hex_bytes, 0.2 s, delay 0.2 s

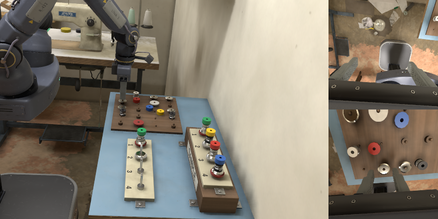R -95 551 1171, 0 100 0, 6 0 -100, 40. L -201 328 1465, 0 100 0, 9 0 -100, 110. Base. Camera 1451, 5 46 89, 99 -11 0

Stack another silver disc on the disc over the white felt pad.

80880E7FD800800800A3A800800800800800800000800800800
